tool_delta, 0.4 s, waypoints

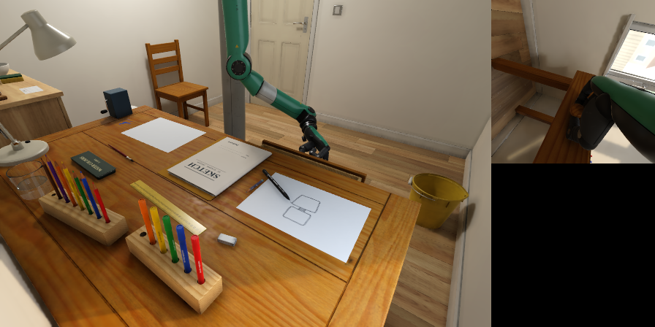R 245 551 871, -57 37 -74, 79 0 -61, 4, tips 24 43 132, 26 78 135, 8 56 79. Camera 580, 0 53 85, 100 0 0

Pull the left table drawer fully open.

R541501396501501500496t501508497i502491496m500500500
